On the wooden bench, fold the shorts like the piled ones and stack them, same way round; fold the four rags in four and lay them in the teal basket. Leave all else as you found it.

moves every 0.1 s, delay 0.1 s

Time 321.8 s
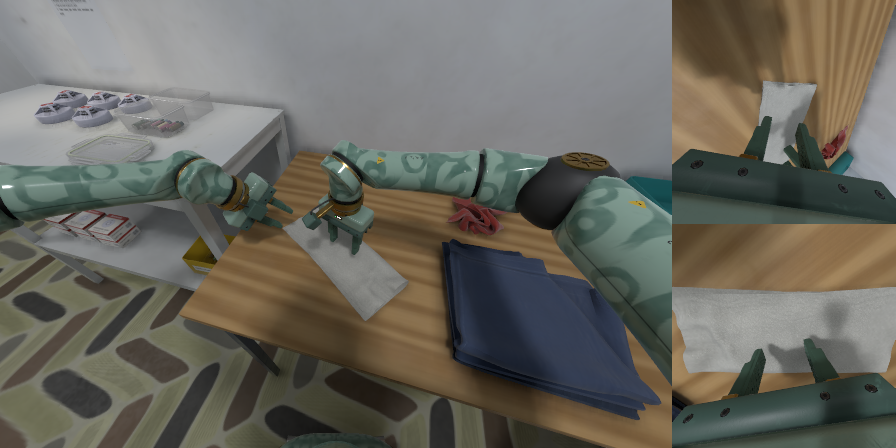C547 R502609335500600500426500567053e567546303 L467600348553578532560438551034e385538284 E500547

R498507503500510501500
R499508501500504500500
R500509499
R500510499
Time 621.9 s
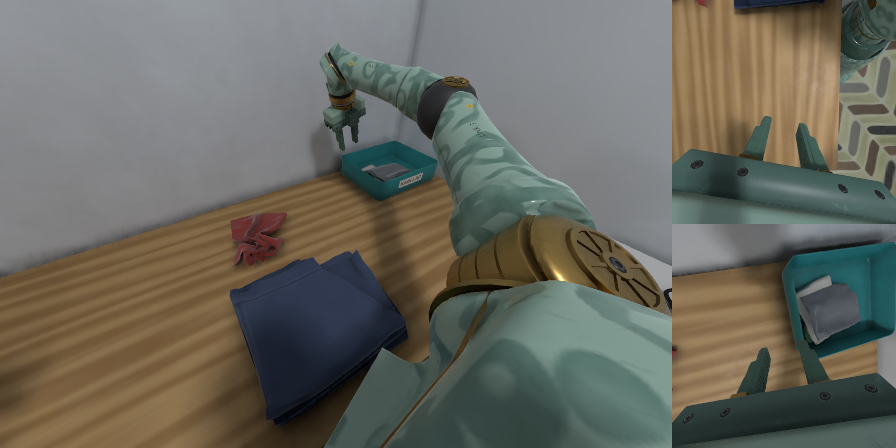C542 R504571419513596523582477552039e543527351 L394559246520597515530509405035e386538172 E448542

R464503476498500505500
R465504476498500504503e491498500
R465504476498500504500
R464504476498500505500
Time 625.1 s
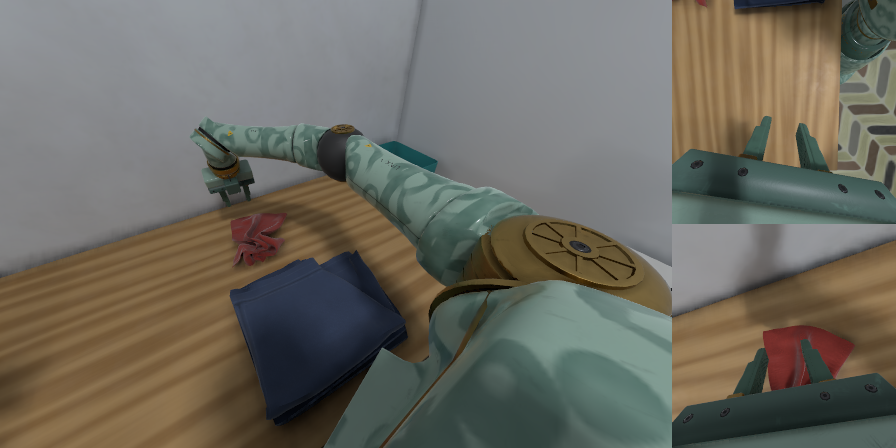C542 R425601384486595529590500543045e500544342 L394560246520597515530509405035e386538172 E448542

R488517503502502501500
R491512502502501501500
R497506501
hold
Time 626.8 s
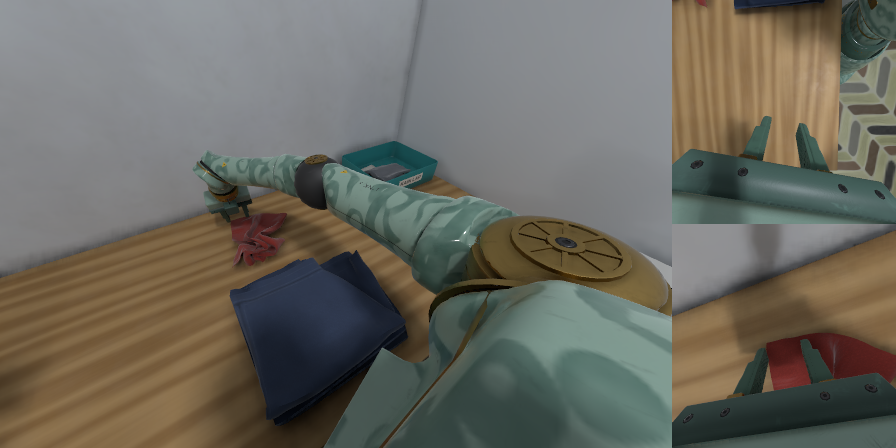C542 R420616385486594531591500541045e492553336 L394560246520597515530509405035e386538172 E448542

hold
R501502500
R501505500
R500507499
R500507499
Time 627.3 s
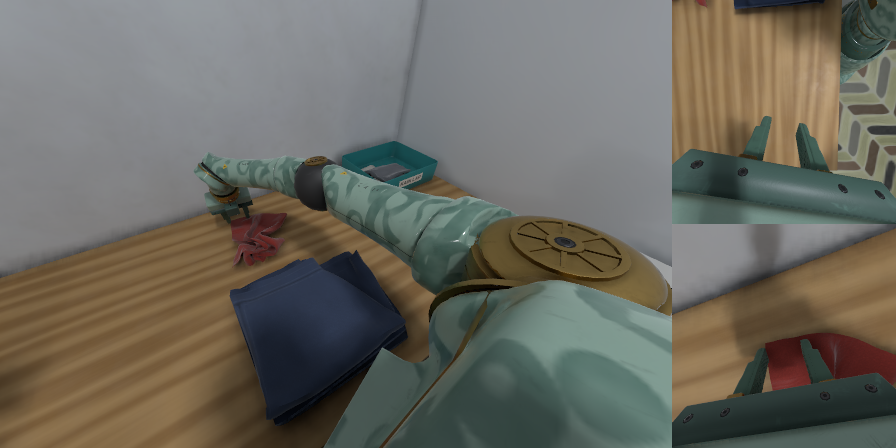C542 R420617385486594531591500541045e492554335 L394560246520597515530509405035e386538172 E448542

hold
hold
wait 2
R501502501
R501503501
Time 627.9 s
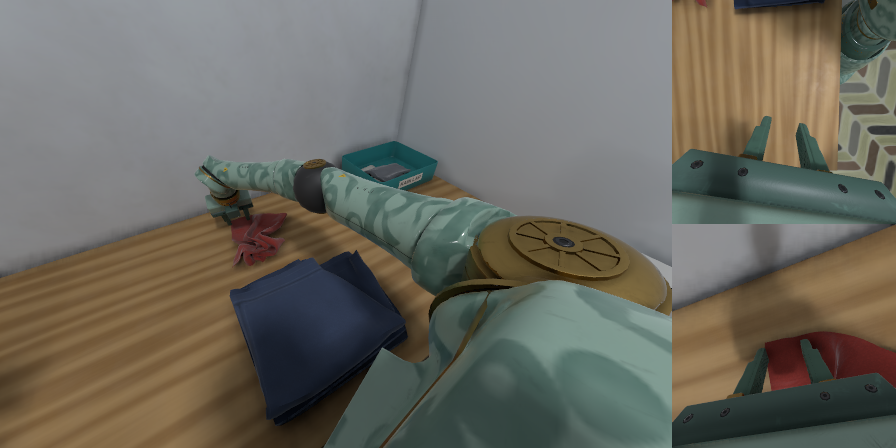C542 R420619385486594531591500541045e491555335 L394560246520597515530509405035e386538172 E448542

R502503500500500500500
hold
hold
hold
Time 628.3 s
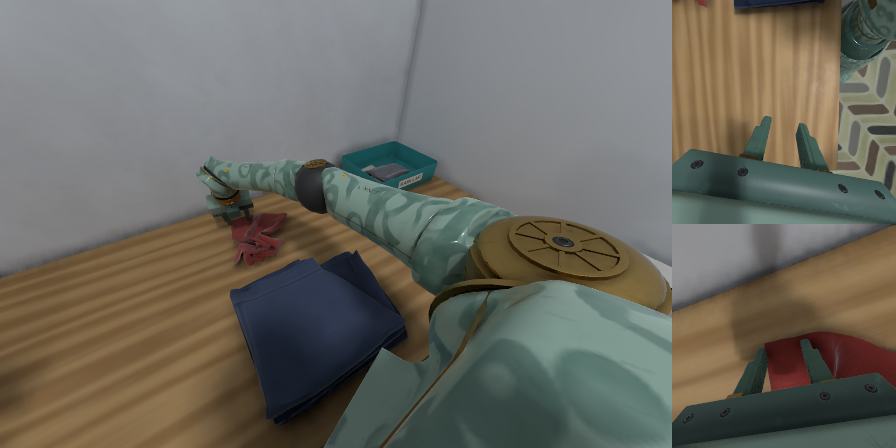C542 R420619386485594531591501542046e492555335 L394560246520597515530509405035e386538172 E448542

R501503500500500499497
R501503500500500499496
hold
hold
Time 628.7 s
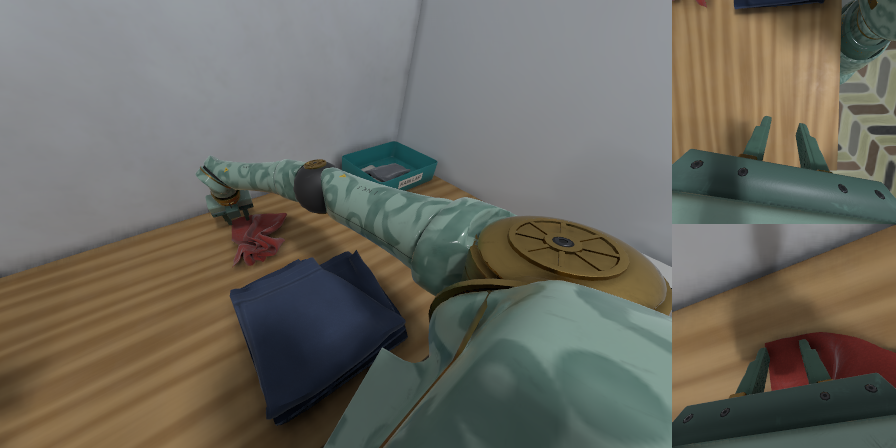C542 R420619386485594531591501542042e491555335 L394560246520597515530509405035e386538173 E448542

R502503501500500499496
hold
R502503500500500500497
hold
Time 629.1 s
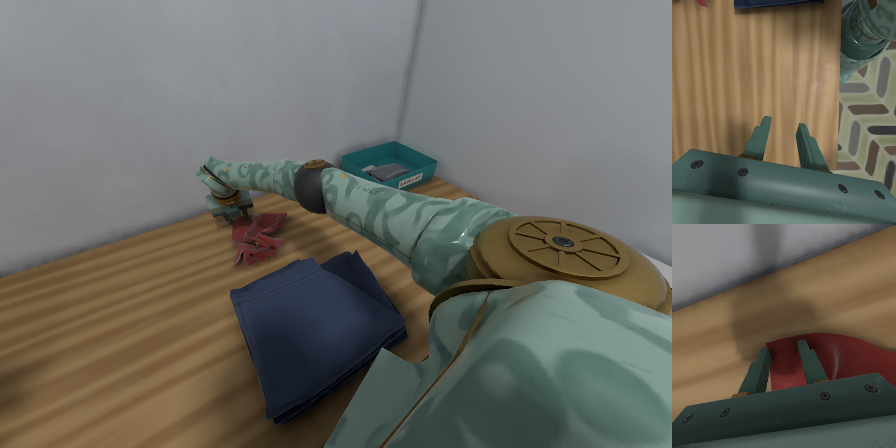C542 R420619386485594531591501542035e491555335 L394560246520597515530509405035e386538173 E448542

R502503500500500499496
hold
hold
hold
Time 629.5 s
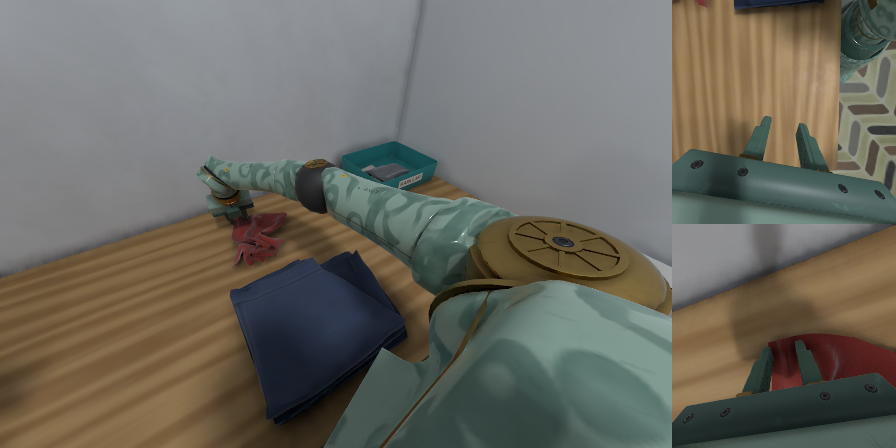C542 R420619386485594531591501542031e492555335 L394560246520597515530509405035e386538172 E448542

R501503500500500499493
hold
hold
hold
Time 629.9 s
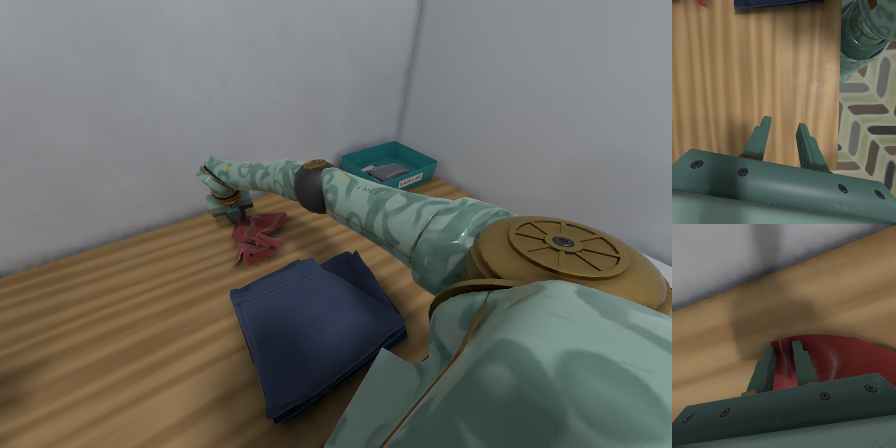C542 R420619386485594531591500542024e491555335 L394560246520597515530509405035e386538173 E448542

R501503500500500500497
hold
hold
hold
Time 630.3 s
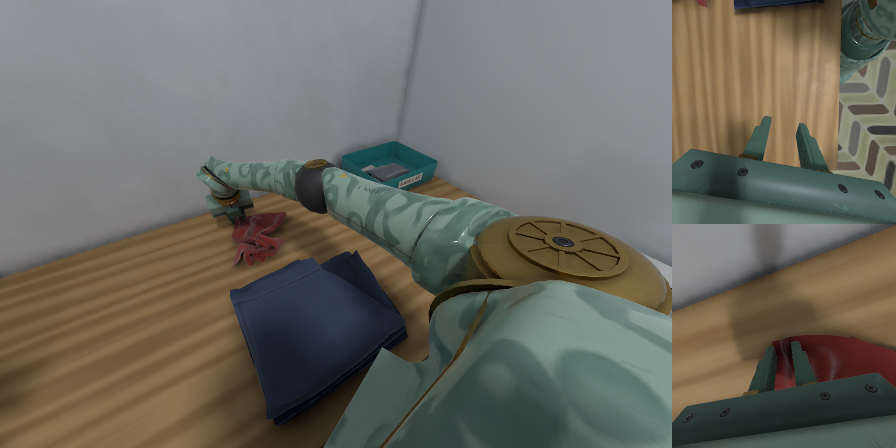C542 R420619386485594531591501542021e492555335 L394560246520597515530509405035e386538172 E448542

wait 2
R502503500500501499490
hold
R501503500500500499497
hold
R501503500500500500495
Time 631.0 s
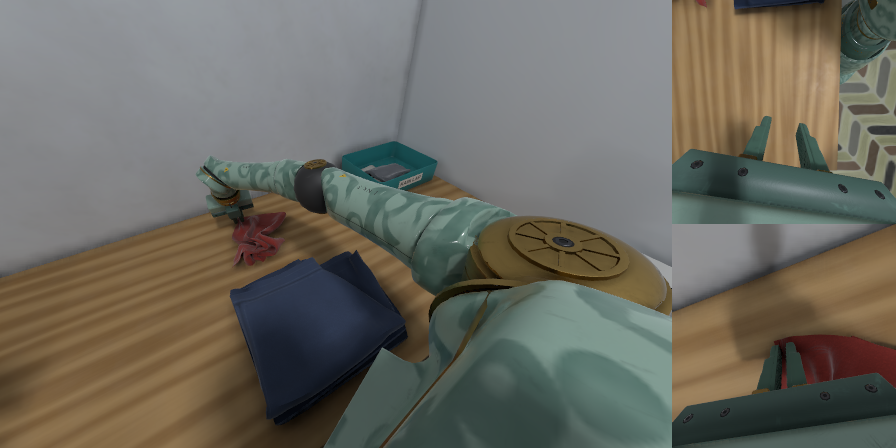C542 R420619386486594531591500541008e491555335 L394560246520597515530509405035e386538173 E448542

hold
hold
hold
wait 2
R502495500
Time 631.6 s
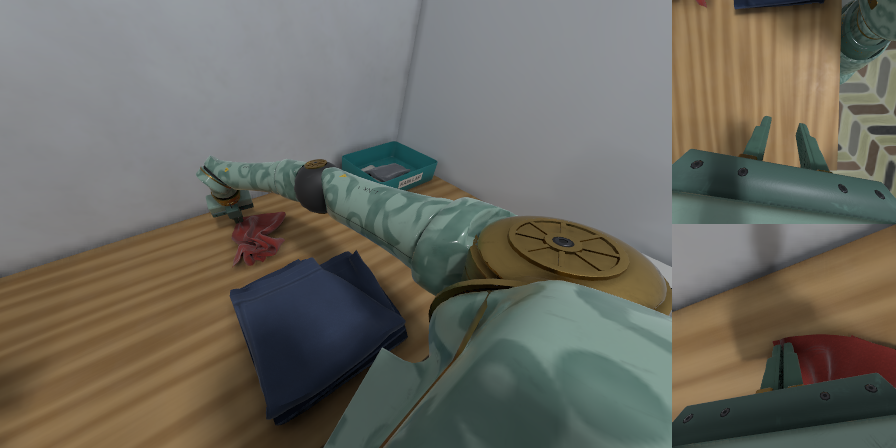C542 R420619386485594531591500541002e492555335 L394560246520597515530509405035e386538172 E448542

R502487500
R501475499
R502467497
R504465496501501501500
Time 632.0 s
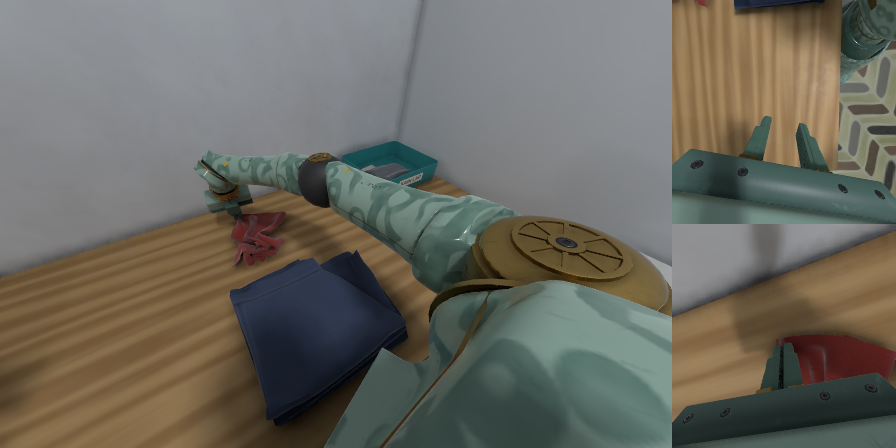C542 R421611385485594531591500542002e495549338 L394560246521597515530509405035e386538172 E448542

R505467495501502502500
R507467494501502503500
R508466492501502504500
R509467491501502504500
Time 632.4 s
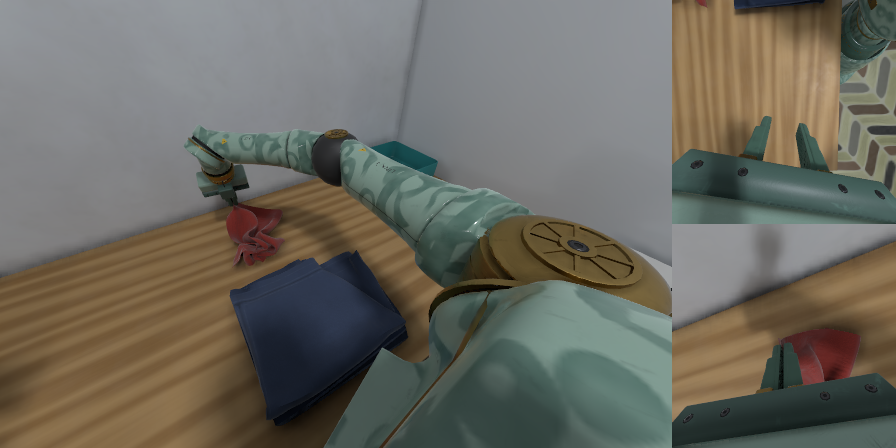C542 R423597383483593534592503539002e503542344 L394560246521597515530509405035e386538172 E448542

R510467492501502503500
R510468491501502503500
R510467491501502503500
R509467491501503504500
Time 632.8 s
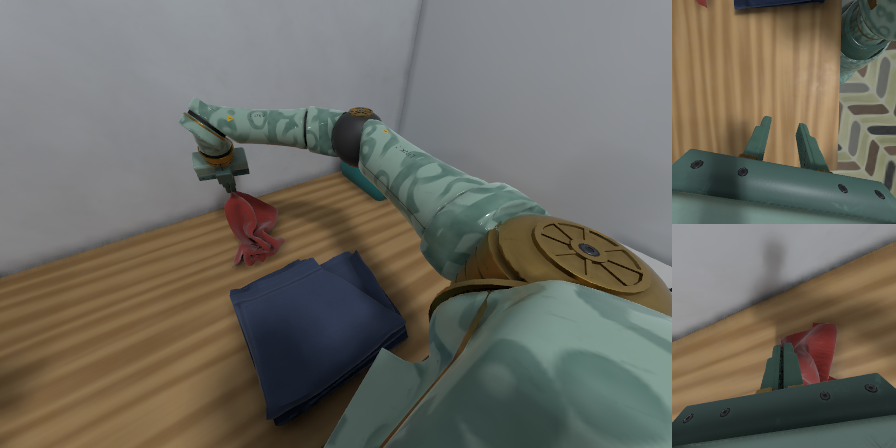C542 R426584380479591536593507537002e510537347 L394560246521597515530509405035e386538172 E448542

R508467492500503505500
R507466492500503506500
R507465492500503507500
R507466492499503508500
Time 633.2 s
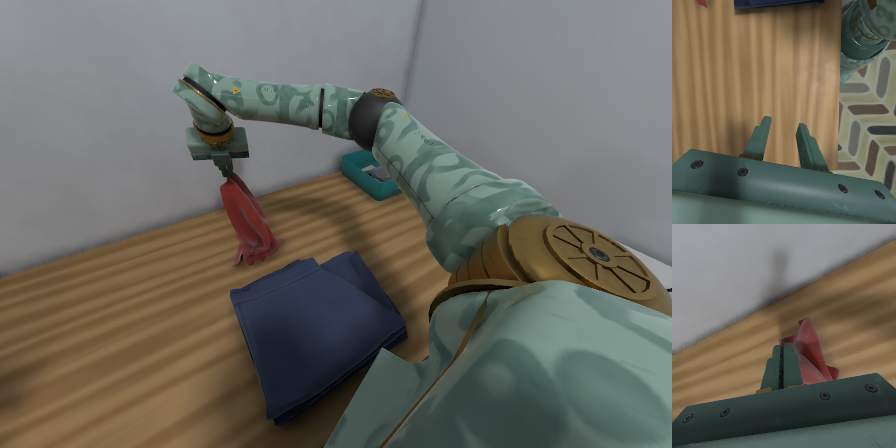C542 R430569376474589538593513533002e516530348 L394560246521597515530509405035e386538172 E448542

R506467492499504508500
R506466492500504507500
R506467492500503507500
R506466492500503507500
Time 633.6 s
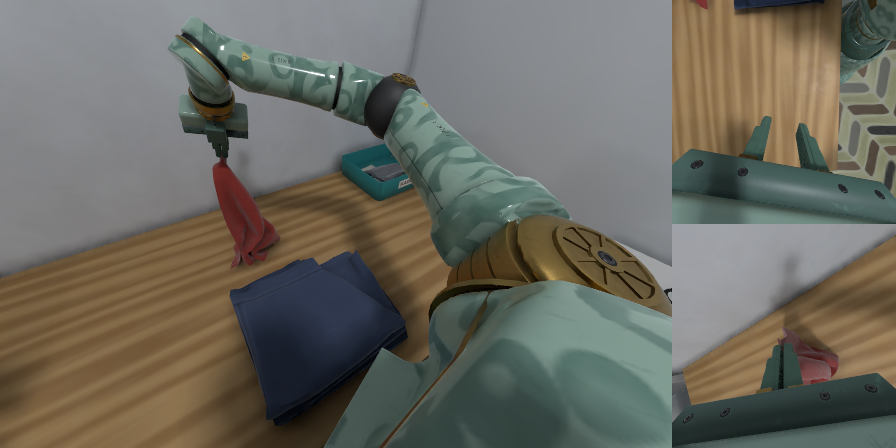C542 R433553373465585540593525528002e523524349 L394560246521597515530509405035e386538172 E448542

R506465492500504508500
R505466491500504508500
R506467491499503507500
R505466492497503508500
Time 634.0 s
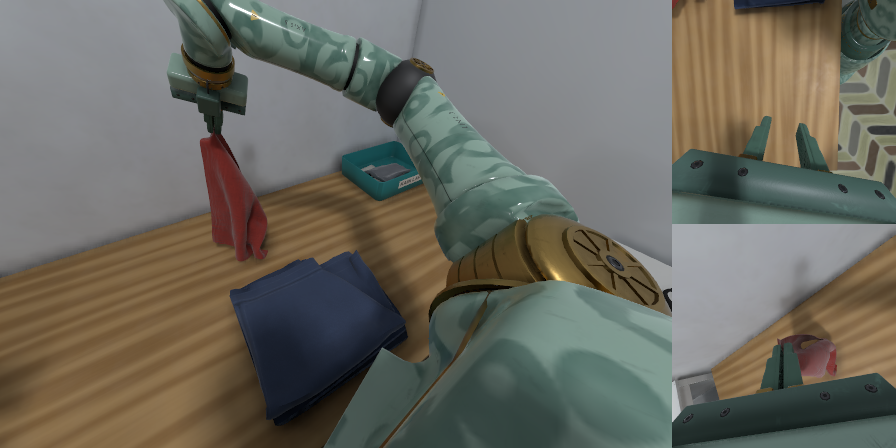C542 R435538369457580542590536523002e527520349 L394560246521597515530509405035e386538172 E448542

R505465491494503509500
R503464490492503509500
R502463490492503509500
R501462489491503510500
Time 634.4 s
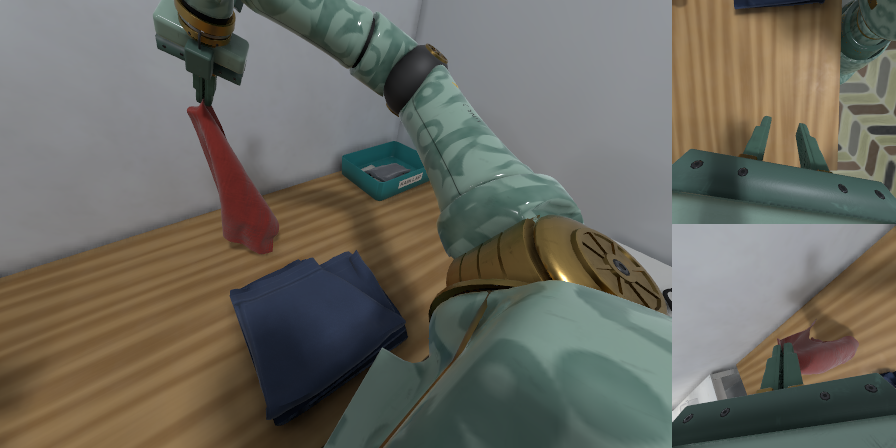C542 R437525366450578537586548516002e528517348 L394560246520597515530509405035e386538172 E448542

R500463488491503510500
R500464487491502510500
R499466487491502510500
R499470486491503510500
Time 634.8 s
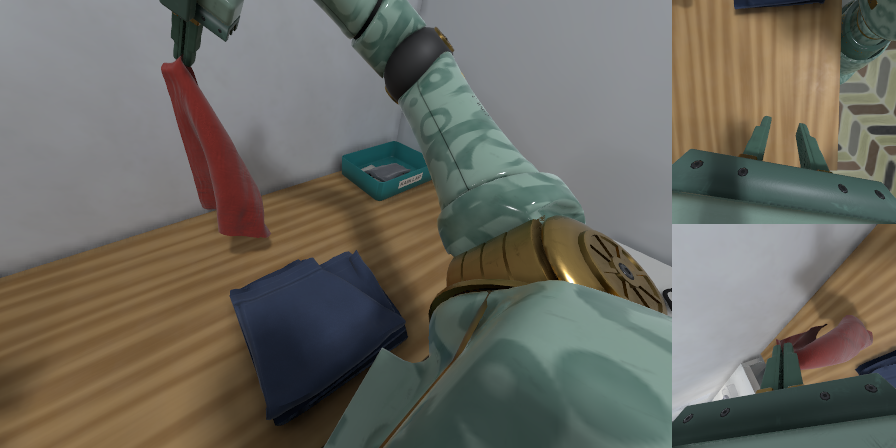C542 R437509360440575529579561505002e528512346 L394560246520597515530509405035e386538172 E448542

R500474485491502509500
R500476484489501506500
R500478483486501504500
R500482482485501502500
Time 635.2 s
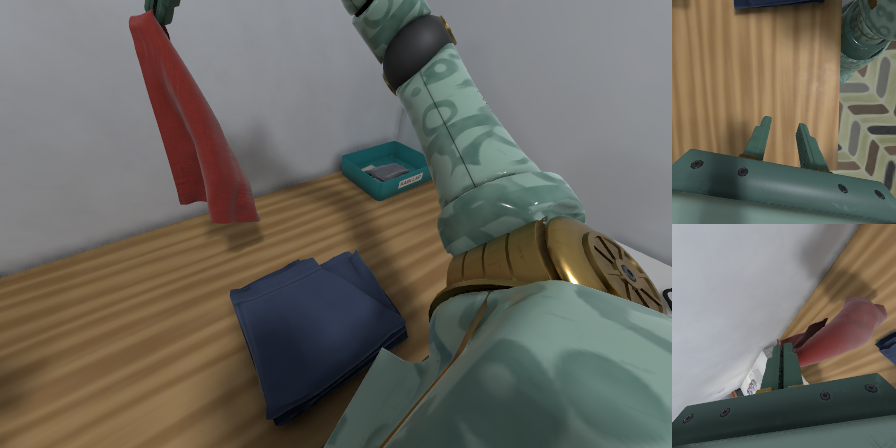C542 R437497354432571520571570493002e526509345 L394560246520597515530509405035e386538172 E448542

R501483480484500502500
R501484478483500502500
R500487478484500501500
R500491481487500501500
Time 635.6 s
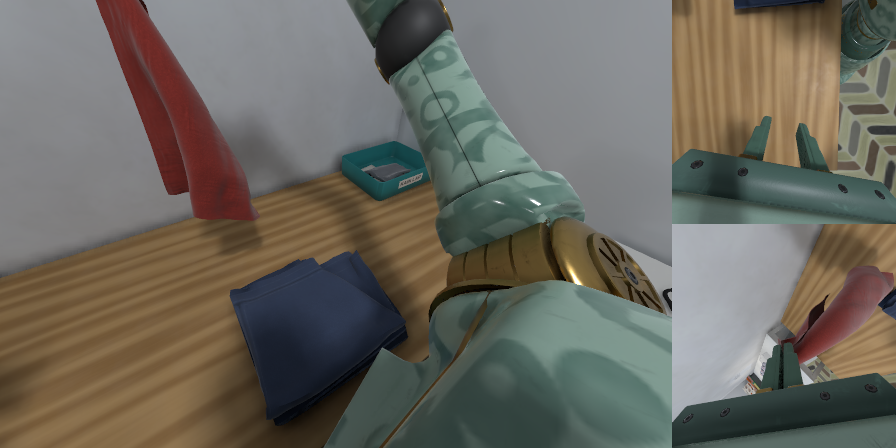C542 R437489345430571503569568475002e523505342 L394560246520597515530509405035e386538172 E448542

R500494486491499501500
R501497493495499501500
hold
hold
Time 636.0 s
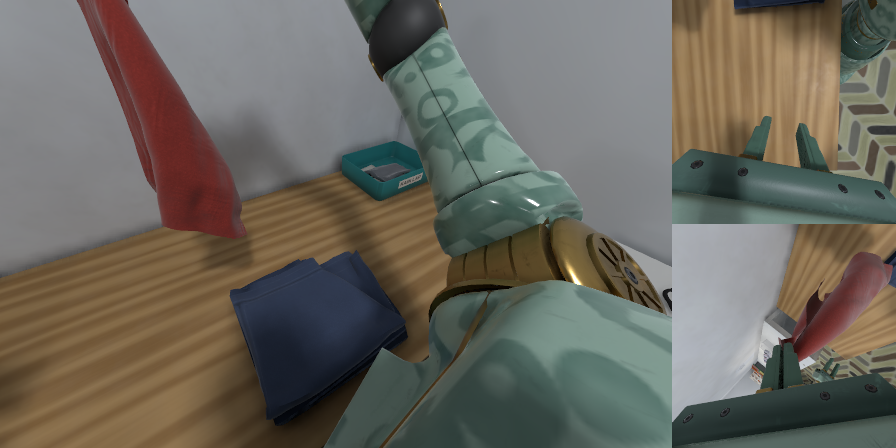C542 R437487339429570492568565466002e521505342 L394560246520597515530509405035e386538172 E448542

hold
hold
hold
hold
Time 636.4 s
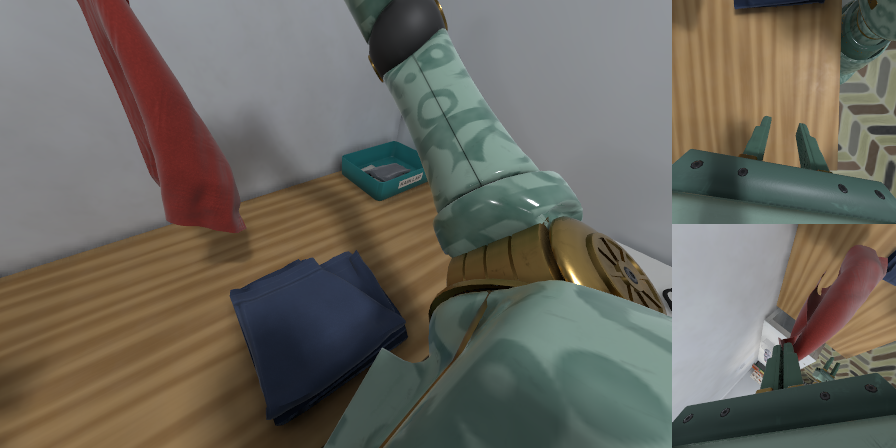C542 R437487339429570492568565466002e521505342 L394560246520597515530509405035e386538172 E448542

hold
hold
hold
hold
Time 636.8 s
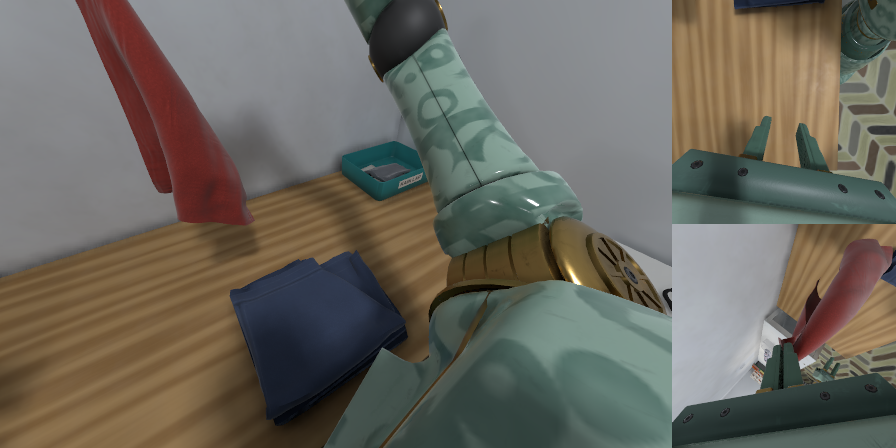C542 R437487340429570492568565466002e521505342 L394560246520597515530509405035e386538172 E448542

hold
hold
hold
hold
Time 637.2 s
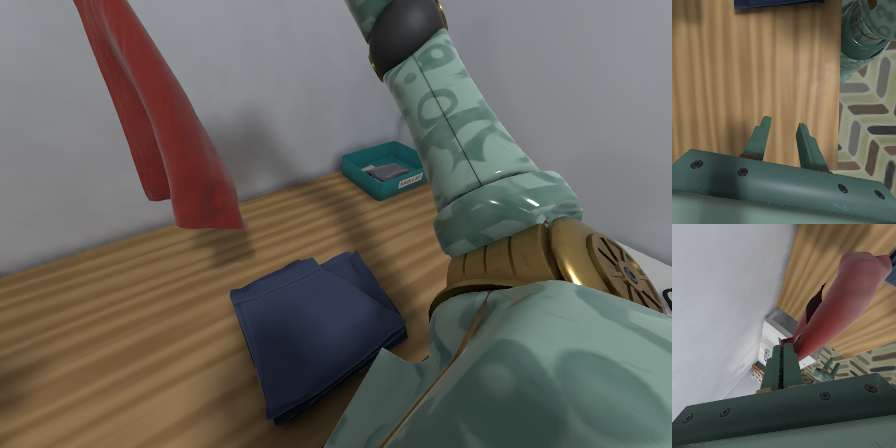C542 R437487340429570492568565466002e521505342 L394560246520597515530509405035e386538172 E448542

hold
hold
hold
hold
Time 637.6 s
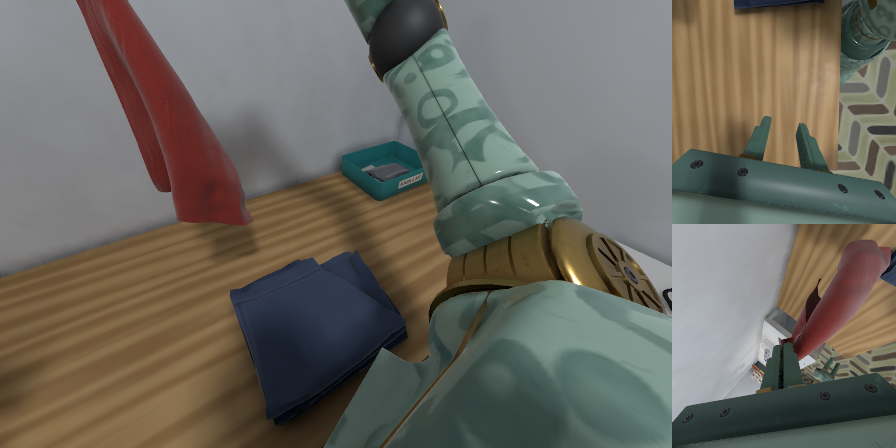C542 R437487340429570492568565466002e521505342 L394560246520597515530509405035e386538172 E448542

hold
hold
hold
hold
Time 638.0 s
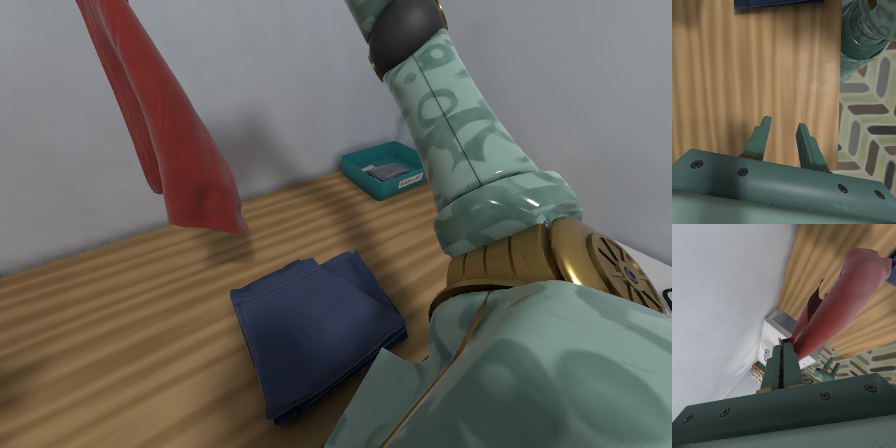C542 R437487340429570492568565466002e521505342 L394560246520597515530509405035e386538172 E448542

hold
hold
hold
hold
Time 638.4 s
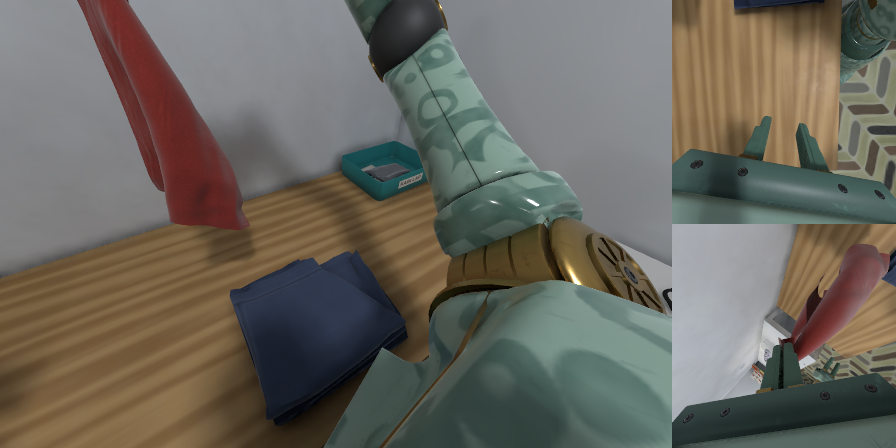C542 R437487340429570492568565466002e521505342 L394560246520597515530509405035e386538172 E448542

hold
hold
hold
hold
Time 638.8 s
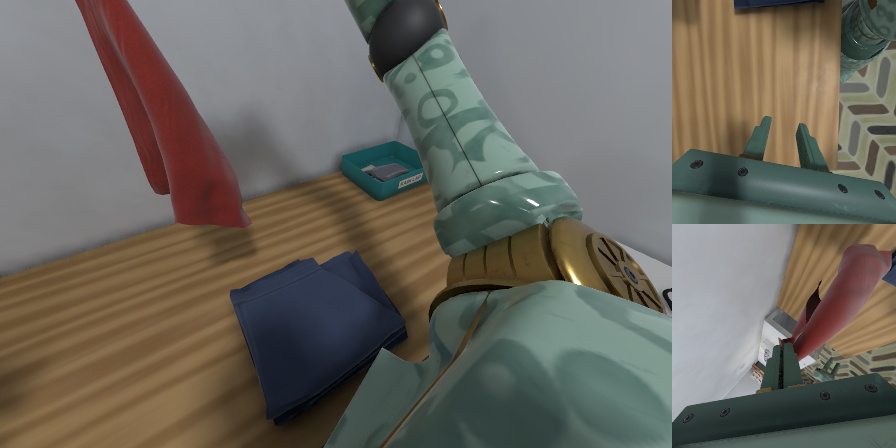C542 R437487340429570492568565466002e521505342 L394560246520597515530509405035e386538172 E448542

hold
hold
hold
hold
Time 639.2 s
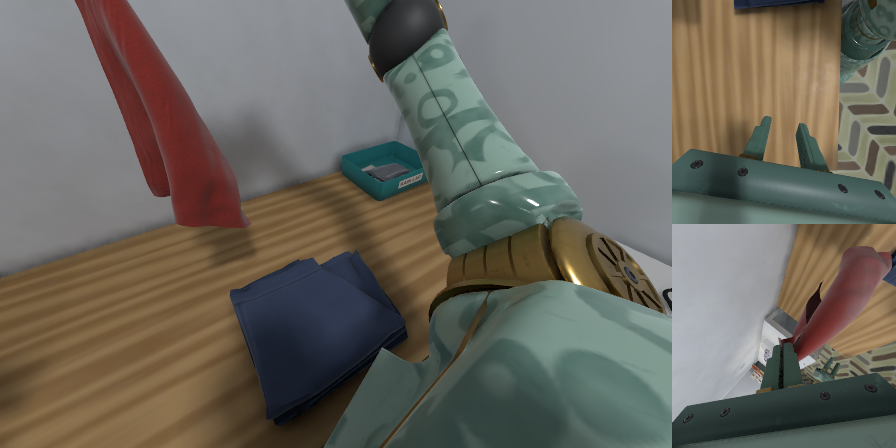C542 R437487340429570492568565466002e521505342 L394560246520597515530509405035e386538172 E448542

hold
hold
hold
hold
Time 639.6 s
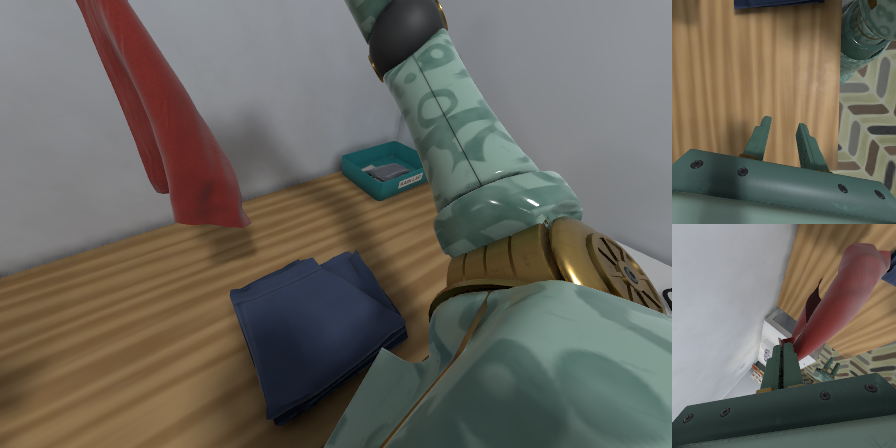C542 R437487340429570492568565466002e521505342 L394560246520597515530509405035e386538172 E448542

hold
hold
hold
hold
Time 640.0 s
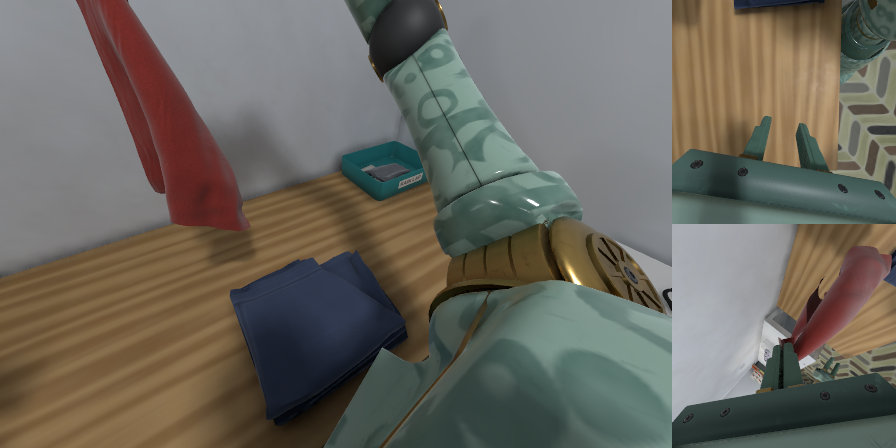C542 R437487340429570492568565466002e521505342 L394560246520597515530509405035e386538172 E448542

hold
B500501500
B499507498
B498518495
B497529492
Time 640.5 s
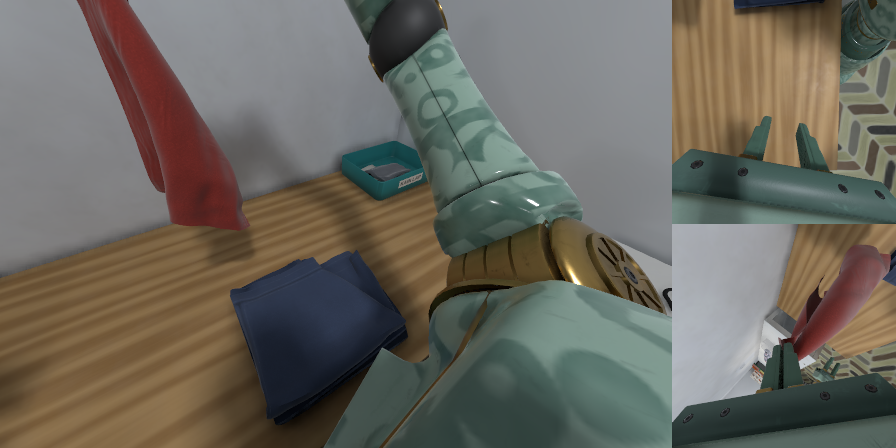C542 R437487340429570492568565466002e521505341 L394560246520597515530509405035e386538172 E448542

B496539489
B495547487
B495551486
B495552486
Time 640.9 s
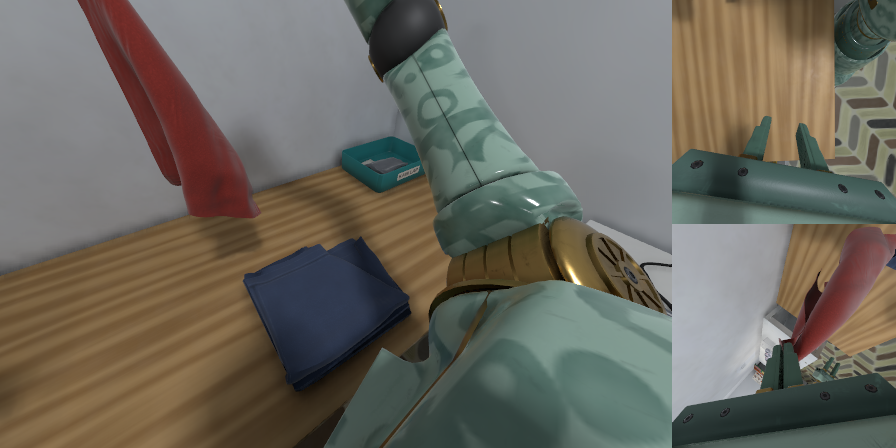C542 R437487340429570492568565466002e521505341 L394560246520597515530509405035e386538172 E448542

B495551486
B495547487
B495541488
B497531491
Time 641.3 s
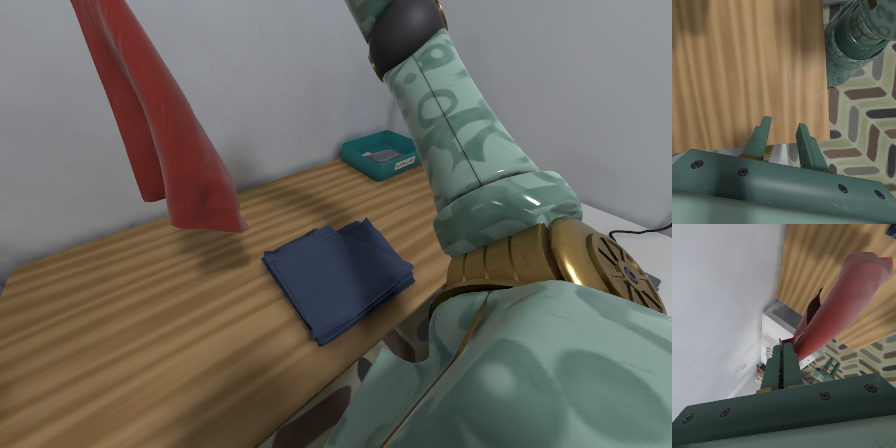C542 R437487340429570492568565466002e521505342 L394560246521597515530509405035e386538172 E448542

R502500502 B498521494
B499510498
hold
hold
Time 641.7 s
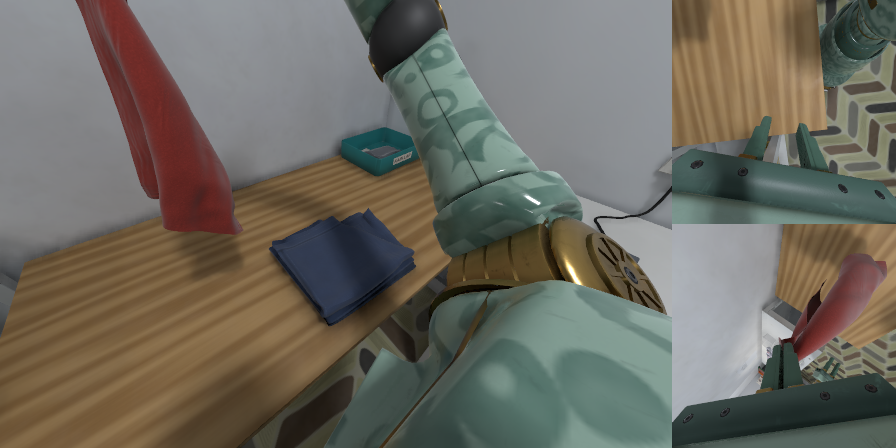C542 R437487339429570492568565466002e521505342 L394560246521597515530509405035e386538173 E448542

hold
hold
hold
hold
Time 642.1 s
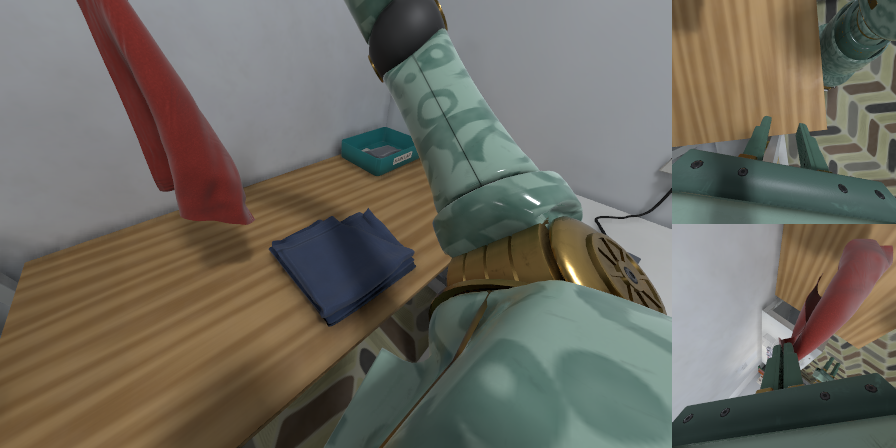C542 R437487340429570492568565466002e521505342 L394560246521597515530509405035e386538172 E448542

hold
E504500
E524499
E555498
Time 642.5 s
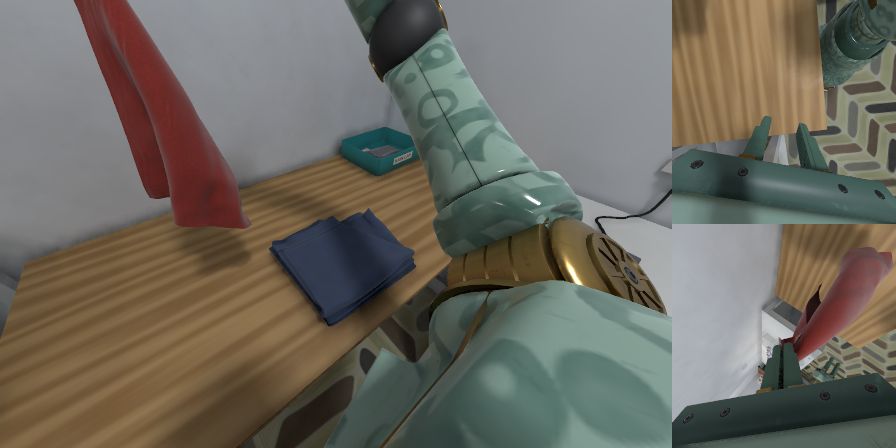C542 R438487340429570493568565466002e522505341 L394560247521597515529509405035e385538173 E449542

E589496
E616495
E630495
E629495
